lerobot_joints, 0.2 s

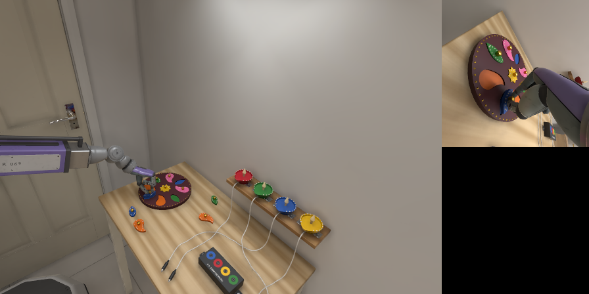R joints 4 73 46 -37 -41 20, 649 -124 44, -7 -41 -91, 98 -18 0, 0, tips 16 37 122, 16 61 122, 7 33 73, -8 30 66, -17 30 59. Torso joints 690. Base. Camera 293 -934 825, 59 61 -53, 75 -66 8
{"j1.pos": 4.0, "j2.pos": 72.5, "j3.pos": 46.0, "j4.pos": -37.4, "j5.pos": -41.0, "j6.pos": 20.2, "grip.pos": 0, "thumb_x.pos": 16.3, "thumb_y.pos": 37.4, "thumb_z.pos": 121.8, "index_x.pos": 15.9, "index_y.pos": 60.9, "index_z.pos": 122.0, "middle_x.pos": 6.9, "middle_y.pos": 32.9, "middle_z.pos": 73.0, "ring_x.pos": -8.2, "ring_y.pos": 29.6, "ring_z.pos": 65.7, "little_x.pos": -17.4, "little_y.pos": 30.5, "little_z.pos": 58.7, "t1.pos": 689.9, "forward.pos": 0.0, "left.pos": 0.0, "turn_left.pos": 0.0}

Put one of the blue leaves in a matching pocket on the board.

{"j1.pos": 4.2, "j2.pos": 72.5, "j3.pos": 46.3, "j4.pos": -37.3, "j5.pos": -40.9, "j6.pos": 20.0, "grip.pos": 0, "thumb_x.pos": 17.3, "thumb_y.pos": 43.8, "thumb_z.pos": 119.6, "index_x.pos": 16.6, "index_y.pos": 55.2, "index_z.pos": 120.9, "middle_x.pos": 6.9, "middle_y.pos": 32.9, "middle_z.pos": 72.8, "ring_x.pos": -8.7, "ring_y.pos": 29.8, "ring_z.pos": 64.0, "little_x.pos": -16.5, "little_y.pos": 30.6, "little_z.pos": 59.7, "t1.pos": 689.9, "forward.pos": 0.0, "left.pos": 0.0, "turn_left.pos": 0.0}
